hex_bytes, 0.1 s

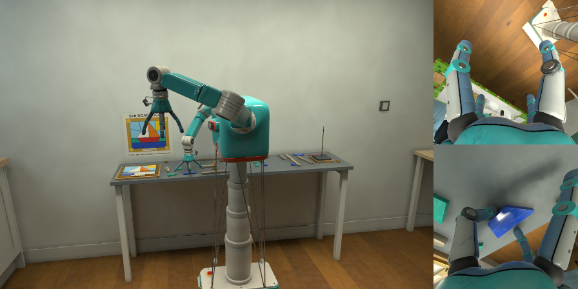R -204 719 1990, 0 100 1, 20 1 -98, 45, tips 0 -29 123, 96 0 108, 0 29 123, -96 0 108. L -215 253 1159, 0 100 0, -14 0 99, 126, tips 0 73 123, 73 0 123, 0 -73 123, -73 0 123. Base. Camera 738, -1 26 97, 100 2 0

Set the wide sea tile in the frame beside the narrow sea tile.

800800800800800800B2D80083A8008008008008007BB7FF800800800800800800800800800000800800800800800800800800800800800800800800800
